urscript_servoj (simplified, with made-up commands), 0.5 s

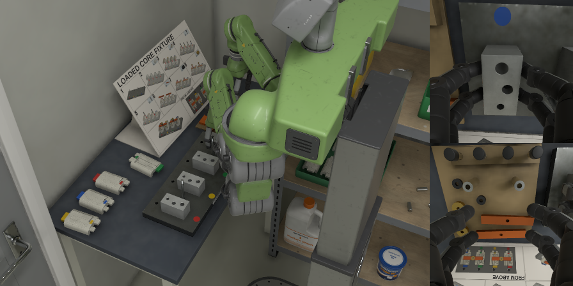R joints 30 -34 90 59 116 153 -5, 390 -378 142, 0 0 -100, -1 100 0, 60, tips 18 -38 146, 18 38 147, -18 39 147, -18 -38 147. L joints -54 12 58 24 38 -115 3, 382 -220 49, 0 0 -100, -1 100 0, 33, tips 19 24 146, 18 -25 146, -18 -25 146, -18 24 146. Torso joints 784. Base. Camera -235 961 1355, 34 -63 -70, -89 -46 -2
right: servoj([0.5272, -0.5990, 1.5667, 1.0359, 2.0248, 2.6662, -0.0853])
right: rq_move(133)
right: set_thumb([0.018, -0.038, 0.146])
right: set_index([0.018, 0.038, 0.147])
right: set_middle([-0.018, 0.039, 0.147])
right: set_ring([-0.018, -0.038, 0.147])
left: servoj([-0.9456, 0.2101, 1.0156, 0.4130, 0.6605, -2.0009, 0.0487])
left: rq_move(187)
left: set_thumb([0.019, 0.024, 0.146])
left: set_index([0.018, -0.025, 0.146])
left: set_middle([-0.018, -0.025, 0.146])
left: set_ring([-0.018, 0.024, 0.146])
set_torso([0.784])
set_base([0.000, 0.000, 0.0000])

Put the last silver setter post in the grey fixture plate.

right: servoj([0.5272, -0.5946, 1.5656, 1.0323, 2.0246, 2.6663, -0.0853])
right: rq_move(61)
right: set_thumb([0.018, -0.058, 0.146])
right: set_index([0.018, 0.058, 0.147])
right: set_middle([-0.018, 0.058, 0.147])
right: set_ring([-0.018, -0.058, 0.147])
left: servoj([-0.9452, 0.2113, 1.0133, 0.4117, 0.6597, -1.9996, 0.0481])
left: rq_move(183)
left: set_thumb([0.019, 0.025, 0.146])
left: set_index([0.018, -0.026, 0.146])
left: set_middle([-0.018, -0.027, 0.147])
left: set_ring([-0.018, 0.026, 0.146])
set_base([0.000, 0.000, 0.0001])
